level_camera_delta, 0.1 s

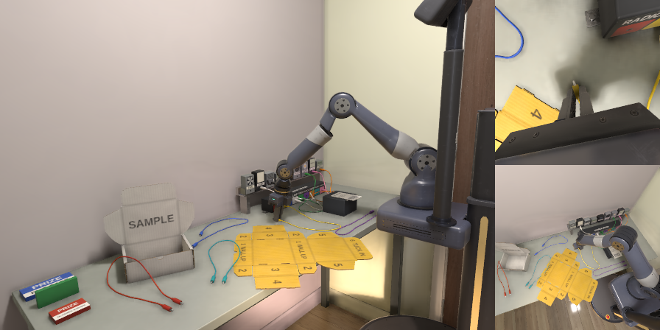R 108 536 1442, -15 98 12, 65 0 76, 10. Base. Camera 549, -1 20 98, 100 4 0

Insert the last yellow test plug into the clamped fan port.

R506496495500500500490 B500500500
